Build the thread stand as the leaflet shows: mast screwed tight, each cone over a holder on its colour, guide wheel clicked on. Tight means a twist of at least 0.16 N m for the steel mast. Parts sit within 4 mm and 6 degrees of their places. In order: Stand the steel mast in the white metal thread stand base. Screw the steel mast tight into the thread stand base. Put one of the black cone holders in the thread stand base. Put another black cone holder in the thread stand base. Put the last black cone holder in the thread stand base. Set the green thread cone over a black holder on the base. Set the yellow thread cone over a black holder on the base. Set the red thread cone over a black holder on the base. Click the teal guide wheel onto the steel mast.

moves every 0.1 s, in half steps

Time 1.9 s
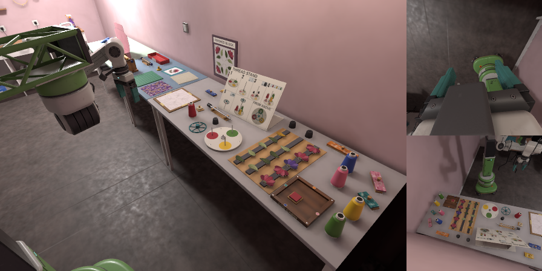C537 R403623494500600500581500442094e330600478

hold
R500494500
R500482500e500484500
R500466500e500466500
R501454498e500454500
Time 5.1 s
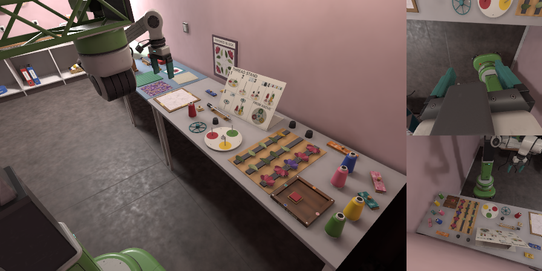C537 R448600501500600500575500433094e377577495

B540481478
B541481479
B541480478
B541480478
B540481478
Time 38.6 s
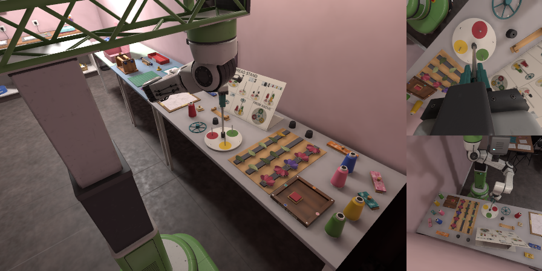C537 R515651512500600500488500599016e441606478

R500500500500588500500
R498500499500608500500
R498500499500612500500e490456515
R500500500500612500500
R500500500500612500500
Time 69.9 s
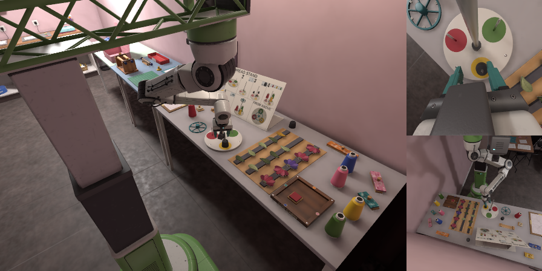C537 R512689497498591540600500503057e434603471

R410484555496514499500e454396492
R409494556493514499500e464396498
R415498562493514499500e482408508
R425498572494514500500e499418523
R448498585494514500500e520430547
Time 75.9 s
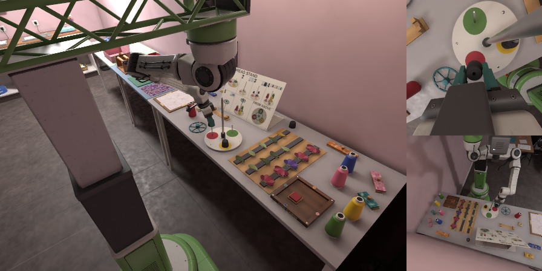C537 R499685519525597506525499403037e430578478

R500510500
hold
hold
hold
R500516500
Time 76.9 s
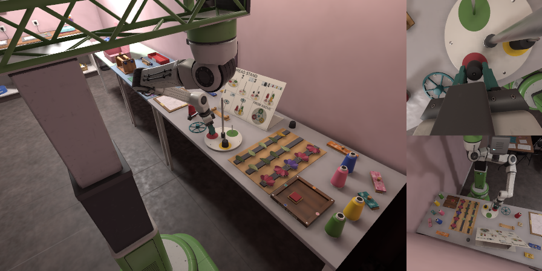C537 R499699519525597506525500403037e432593475

R498534499
R500520500
R500510500
hold
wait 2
R500498500500500500520
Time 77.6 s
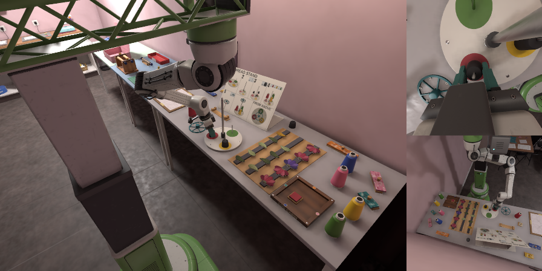C537 R499704519525597507525500403037e433597474

hold
hold
hold
hold
hold
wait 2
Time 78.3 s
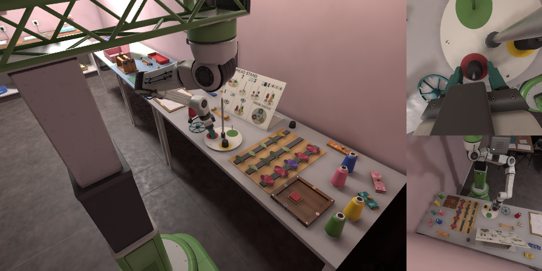C537 R499704519525597507525500403057e433597474

R500472500
R500440503
R497420519
R497420540
R495434567e508466525
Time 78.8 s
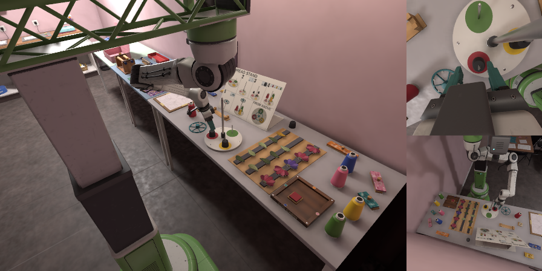C537 R499689523525597507525500403057e431588475

R492452588e520478535
R492462598
R492464598
R494466595
R495468588
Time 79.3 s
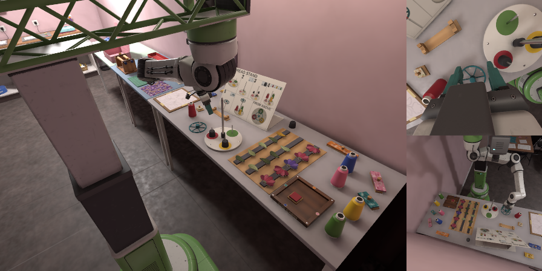C537 R497678548525597506525500403057e438586485

R495474570e529496530
R495482549e523492525
R498490527e514496515
hold
hold
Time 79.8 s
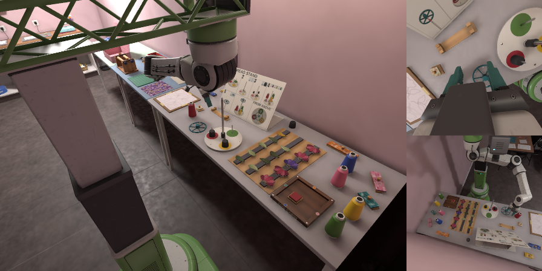C537 R496674559525597506525500403057e443585490

hold
B503498500
B510492501
B519484501
B527478501
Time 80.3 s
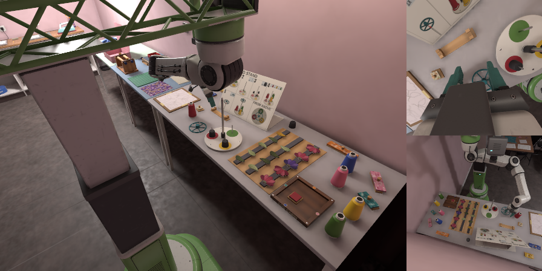C537 R503674559525597507525500403057e448585490

B530475501
B528476502
B522481501
B513489501
hold
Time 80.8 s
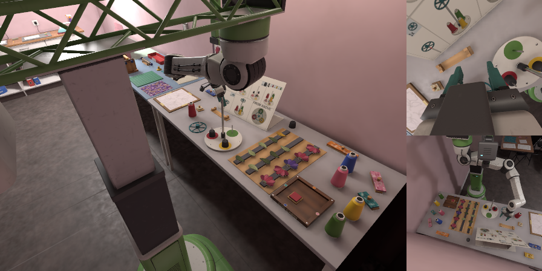C537 R518675558525597507526500403057e464585488

hold
hold
hold
hold
hold
R514502472499510504500
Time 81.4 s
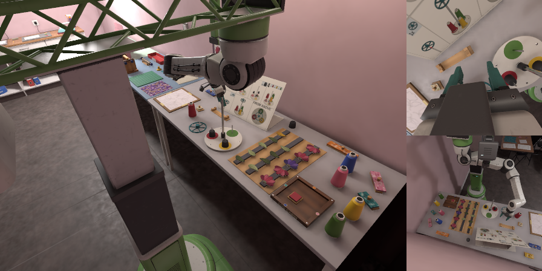C537 R517675558525597507526500403057e464585488

R527504441498520509500
R540506418498528511500e496470505
R543506408498532514500
R546506402500534516500
R547506400500536516500
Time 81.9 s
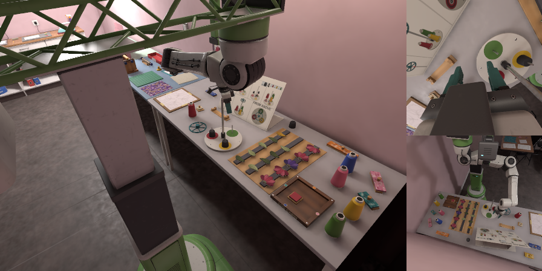C537 R527676537515599501502501400057e464578489

R547508400500536516500e523470525
R547506403501534517500
R550506406502534515500
R556508408502534515500
R565508416502534515500e558528537
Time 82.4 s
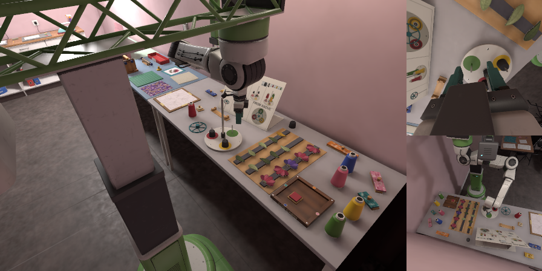C537 R540678512501600501470501405057e473573498

R573508426505536515500e572542539
R584508440507536514500e580560536
R595508458507534514500e602552541
R599510481507534514500
R604510503509534514500
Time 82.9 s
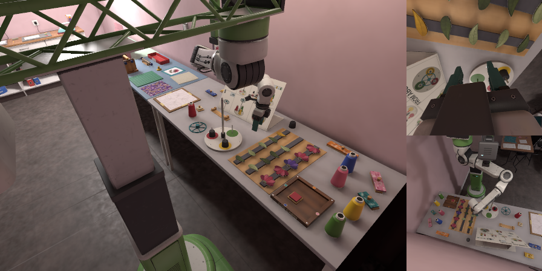C537 R560680499490599507444500417057e497585508

R604510524511534512500
R602508538511534509500
R596506552511534509500
R593504560513536509500e605494504
R591506563513536509500e599492499
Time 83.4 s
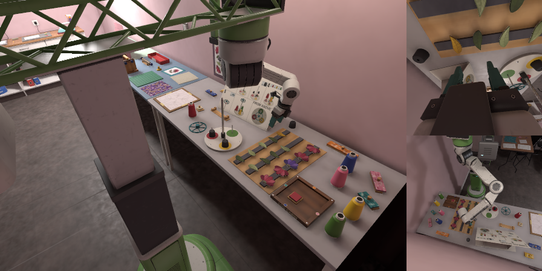C537 R587683508484597520421500438057e528586513

R590508568515534508500e593494494
R590510568513534506500e587500488
R590510568514536505500e581506483
R590516568516536503500e577510479
R584522565516532503500e572514475
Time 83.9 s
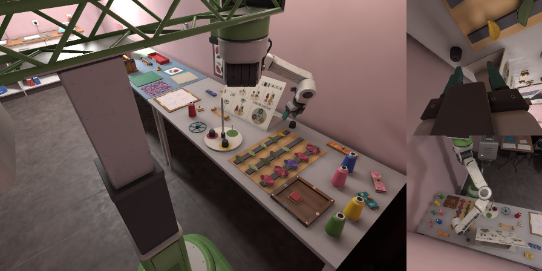C537 R613686527487591539405500470057e552587509

R564530548511526502500
R540534533510518501500
R520532517506510500500
R506524505
R499512502
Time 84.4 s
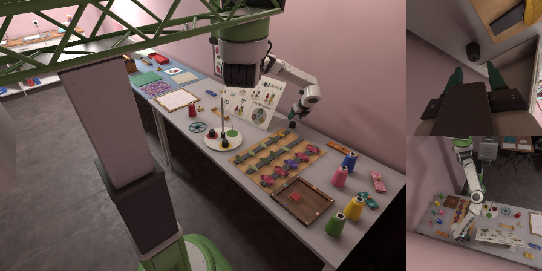C537 R623694534492588546401499483057e561593504

hold
hold
hold
R496522502
R493544505
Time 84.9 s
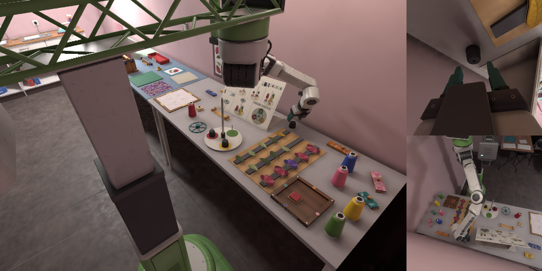C537 R623697535492588546401500483057e561594504

R496552502
R499542502
R500530500
R500520500
hold
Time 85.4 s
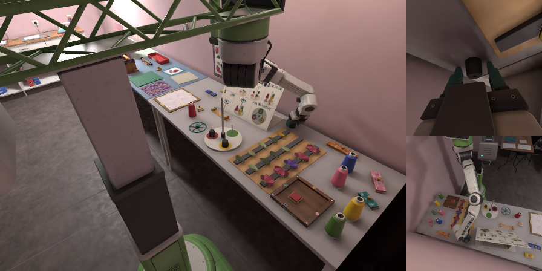C537 R622706535492588546401500483057e563602500

hold
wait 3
R498502499500500500473
hold
R500502500
hold
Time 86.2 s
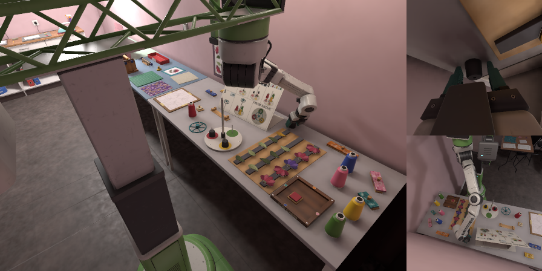C537 R622707535492588546401500483057e564602499

hold
hold
hold
hold
hold
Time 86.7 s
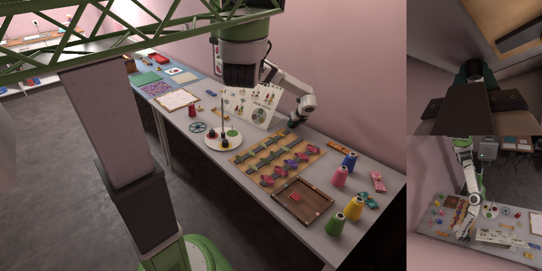C537 R622707535492588546401500483037e564602499

R500470500500498500491
R495442496e486456525
R479428479500492500500e474442533
R456434456500486500500e460446534
R436448436500482500500e451456532
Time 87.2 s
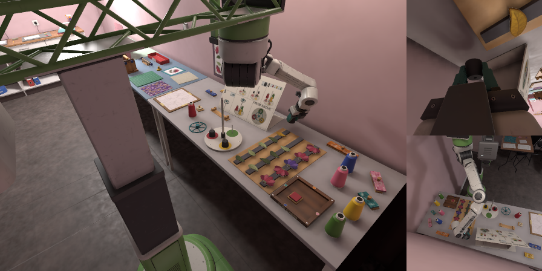C537 R616692529490588546403501477037e558592506

R423464424499482502500e451466526
R415476418499482502500
R415480418499482502500
R411484422499482502500
R406484428499480502500e451494510
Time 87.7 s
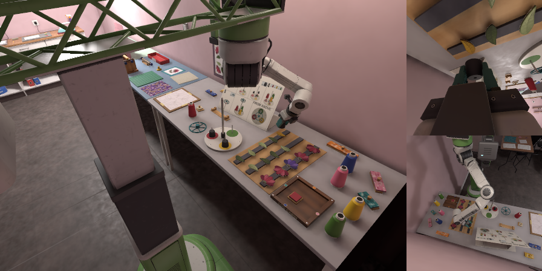C537 R594687509482588543408500462037e545586511

R397482445500480500500e443488511
R391480461500482500500
R385482482499482502500
R384482502499482502500
R388482525499482502500e389478499
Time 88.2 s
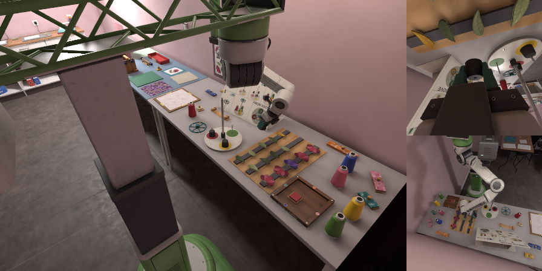C537 R565682503476589540415500447037e524582514

R392484538500482500500e361502482
R397486548500482500500e356510470
R397488554502482501500e365512459
R399492558502482501500e388494461
R403500556500484500500e412486463
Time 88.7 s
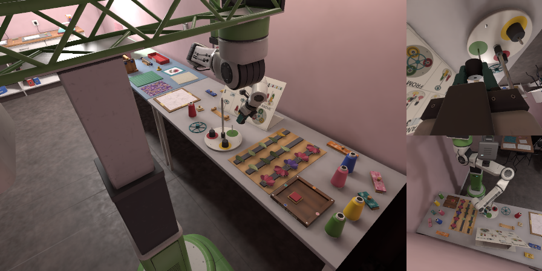C537 R538679517469588535425500434037e490582506

R424516545500488500500e443490474
R447530531500490500500
R474532515
R492522503
R500512500
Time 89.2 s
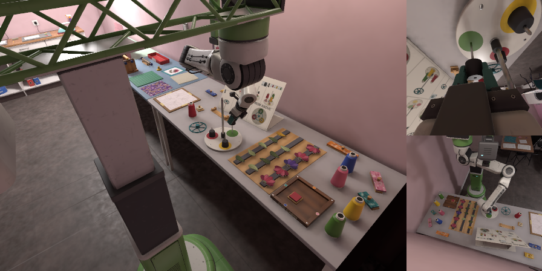C537 R528685522467588533429500430037e482582502

hold
hold
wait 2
R500516500
R500534503
R502550501
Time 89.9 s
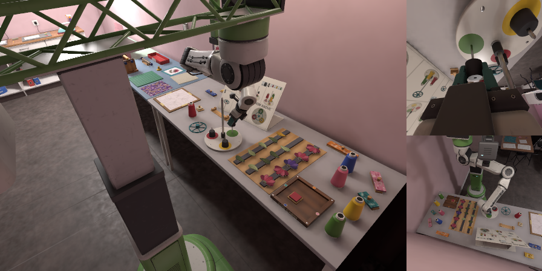C537 R529689523467588533429500430037e483585502

R500556500
R500556500
R500550500
R500534500
R500520500
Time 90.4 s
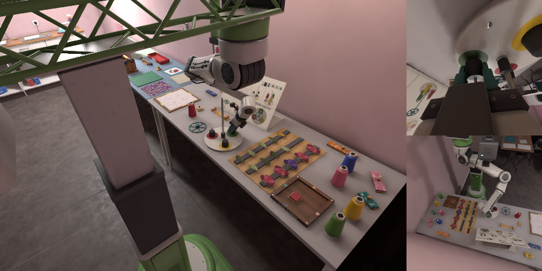C537 R529702523467588533429500430037e486595501

R500508500
hold
hold
R500500500500500500520
hold
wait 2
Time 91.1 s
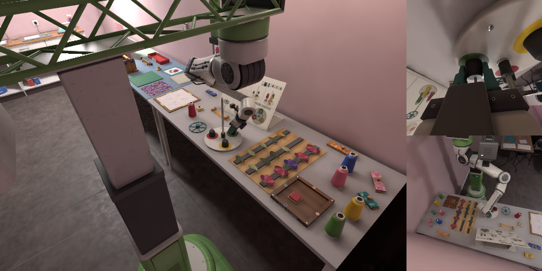C537 R529703523467588533429500430043e486595500

hold
hold
hold
hold
R501472498500500500506
R504446495500502500500
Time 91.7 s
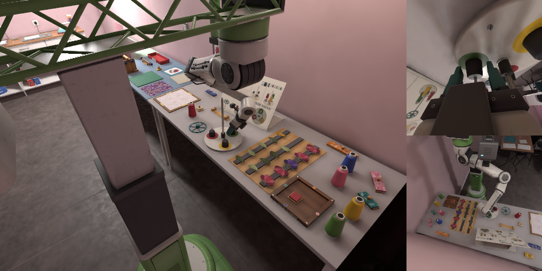C537 R529701523467588533429500430057e486594501

R514430481497508497500
R531432461492518493500
R551446438491524492500
R564466421488524492500
R571478413488524492500
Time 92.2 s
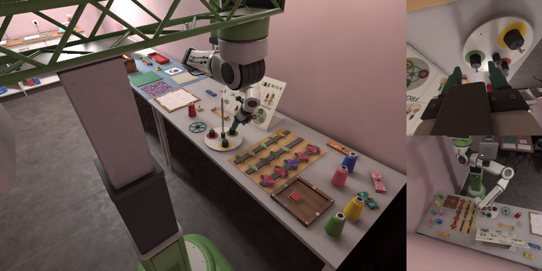C537 R539687511477592532419500442063e485585503

R572480411490524494500
R572484409490524494500
R572486409487524494500
R569488409487526494500
R569488406487526494500
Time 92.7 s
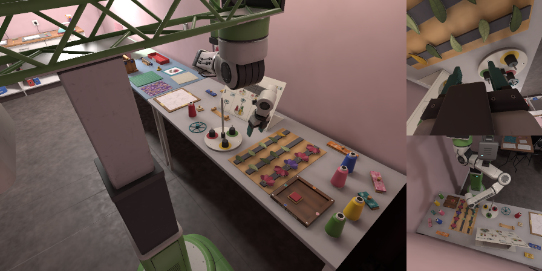C537 R557682487489596526408500461063e497590507

R569488406487524497500
R567488405487524497500
R563488404487524497500
R560488401487524497500
R556488400486526498500
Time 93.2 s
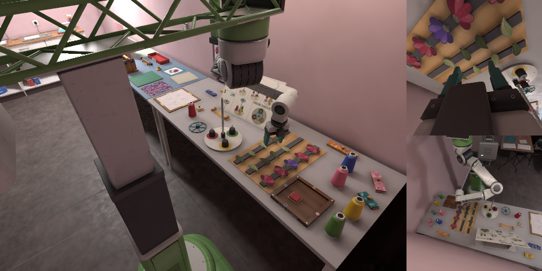C537 R574679462497599516401500483063e519600508

R554486399486526498500
R551486396486524498500
R550488395487524499500
R547488395487524499500
R542488394486524501500e589542456
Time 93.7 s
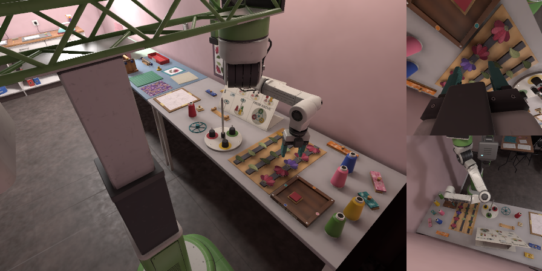C537 R588676434500600504400500506063e544610502

R538486393486524501500e584540449
R537486391486526501500
R535486390487526502500
R532488390487524502500
R528488389486524504500
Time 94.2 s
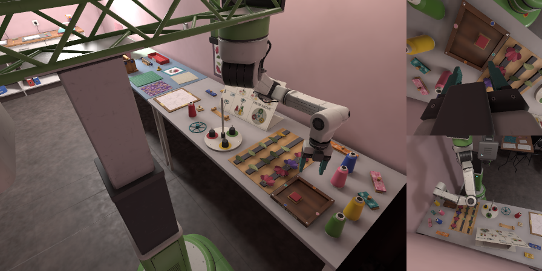C537 R598673405497600493404499528063e568619486

R528488389486524504500
R528490389486524504500
R529494390486524504500
R528498389488524505500
R527504396489524506500
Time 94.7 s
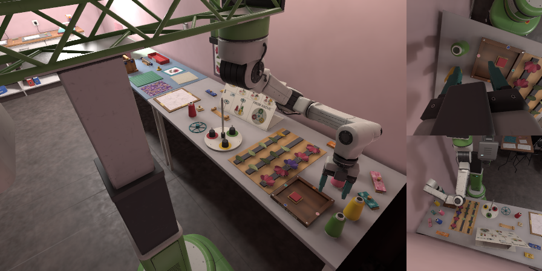C537 R605671376490598483413499549063e586623465

R520516416490520505500
R515526444493512502500
R509528471494506500500
R505522491
R500512500
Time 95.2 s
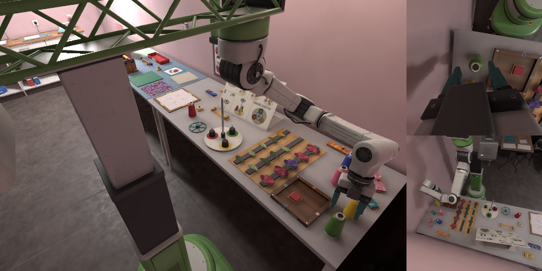C537 R608676363485596479419500558063e591625454

R499504502
hold
hold
R500528503503500500500
R500556506
